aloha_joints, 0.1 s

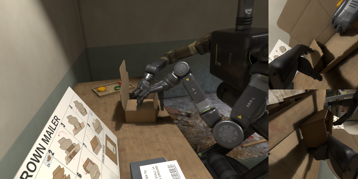R joints 55 54 -68 110 57 -32 -47, 522 -152 822, 69 -1 -73, 3 100 1, 0, tips 18 45 122, 18 56 126, 5 53 125, -12 49 122, -28 50 108. L joints 40 15 -46 123 2 -100 32, 466 53 888, 25 12 -96, -94 27 -21, 96, tips 15 10 124, 20 -99 126, 4 -104 125, -13 -105 122, -28 -103 103. Torso joints 249. Base. Camera 595 757 1277, -7 -92 -39, -99 10 -6
[0.695, 0.264, -0.806, 2.155, 0.032, -1.738, 0.551, 1.00, 0.015, 0.010, 0.124, 0.020, -0.099, 0.126, 0.004, -0.104, 0.125, -0.013, -0.105, 0.122, -0.028, -0.103, 0.103, 0.955, 0.950, -1.187, 1.915, 0.996, -0.561, -0.818, 0.00, 0.018, 0.045, 0.122, 0.018, 0.056, 0.126, 0.005, 0.053, 0.125, -0.012, 0.049, 0.122, -0.028, 0.050, 0.108, 0.249, 0.000, 0.000, 0.000]

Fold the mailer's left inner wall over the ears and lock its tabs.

[0.655, 0.278, -0.833, 2.169, -0.048, -1.678, 0.595, 0.82, 0.015, -0.002, 0.125, 0.021, -0.090, 0.126, 0.004, -0.094, 0.125, -0.013, -0.094, 0.122, -0.028, -0.098, 0.106, 0.952, 0.946, -1.197, 1.898, 1.015, -0.551, -0.832, 0.00, 0.021, 0.074, 0.106, 0.020, 0.034, 0.116, 0.004, 0.044, 0.121, -0.012, 0.045, 0.120, -0.027, 0.050, 0.108, 0.248, 0.000, 0.000, -0.001]
